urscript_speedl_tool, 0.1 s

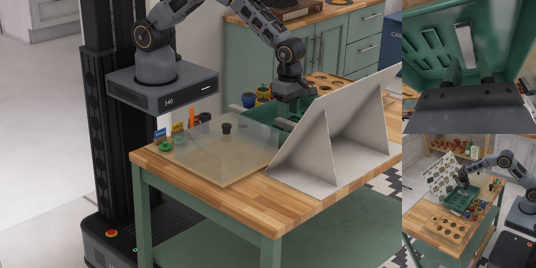R 256 752 1720, 1 100 0, -73 0 -69, 35. Camera 833, 0 43 90, 100 1 0

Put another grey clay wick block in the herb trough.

speedl(in_tool([-0.202, 0.024, -0.034, 0.00, 0.00, 0.00]), a=5)
rq_move(144)
